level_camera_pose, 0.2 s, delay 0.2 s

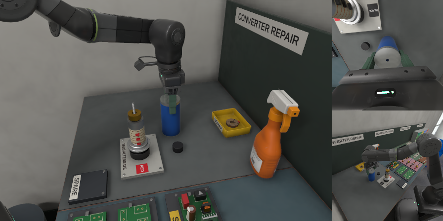R 0 390 610, 0 100 0, -19 0 98, 65. Base. Camera 1434, -2 56 83, 100 4 0
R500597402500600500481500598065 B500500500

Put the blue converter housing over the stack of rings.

R500592402500600500481500598057
